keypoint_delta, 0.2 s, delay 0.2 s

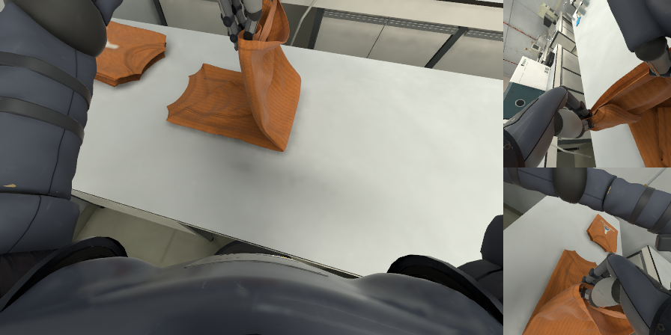R -17 193 358, 3 100 -1, -90 4 44, 0, tips 15 38 125, 22 51 126, 3 50 125, -12 46 122, -28 48 109. L 38 192 542, 6 96 27, -99 3 9, 0, tips 13 -42 124, 21 -51 126, 5 -51 126, -13 -47 122, -28 -49 109. Base. Head 3 62. Camera 445, 0 88 47, 100 0 0

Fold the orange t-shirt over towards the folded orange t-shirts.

R454531515505500498505501497t506539479i497478489m501491495r500500500l500500500 L454532514504499501504499500t507463479i498522490m500510494r500500500l500499500 B500500500 E501499
